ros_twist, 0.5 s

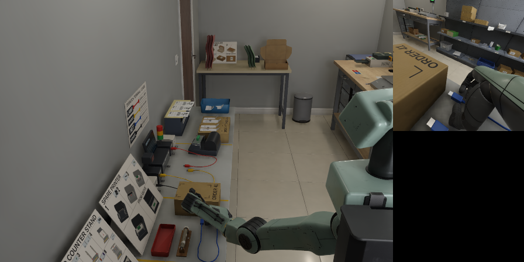R 665 391 3, 38 8 -92, 19 -98 0, 17, tips 22 31 129, 23 82 131, 8 52 89, -13 48 79. Base. Camera -644 317 1059, 91 11 -40, 11 -99 -3

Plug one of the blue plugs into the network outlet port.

twist: {linear: {x: 0.001, y: 0.000, z: -0.008}, angular: {x: 0.00, y: 0.00, z: 0.00}}
gripper: {position: 0.017}
thumb: {thumb_x: 0.000, thumb_y: 0.003, thumb_z: 0.000}
index: {index_x: 0.001, index_y: -0.004, index_z: 0.000}
middle: {middle_x: 0.000, middle_y: 0.000, middle_z: 0.000}
ring: {ring_x: 0.000, ring_y: 0.000, ring_z: 0.000}
cmd_vel: {linear: {x: 0.000, y: 0.000}, angular: {z: 0.000}}
